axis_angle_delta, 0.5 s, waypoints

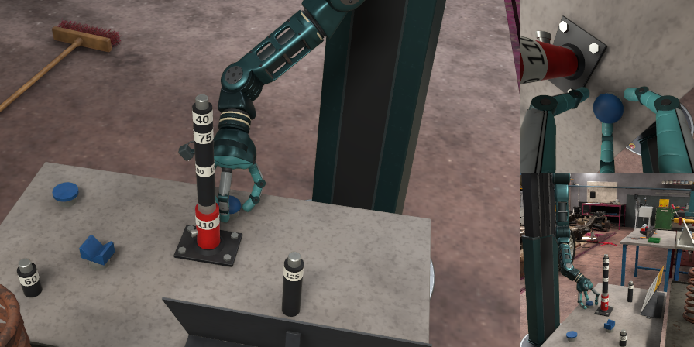R 390 -112 21, 30 10 -95, -90 -30 -31, 60, tips 0 -39 153, 32 19 152, -33 19 152. Base. Camera 1234 384 924, -68 -35 -64, -46 89 2

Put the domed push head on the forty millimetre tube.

position: 0.0 0.0 -0.2; rotation: 0.09 0.99 0.11 0.1; gripper: 3.4; thumb: 0.0 1.6 0.0; index: -1.0 -0.6 0.1; middle: 1.1 -0.6 0.0
base: 0.0 0.0 0.0
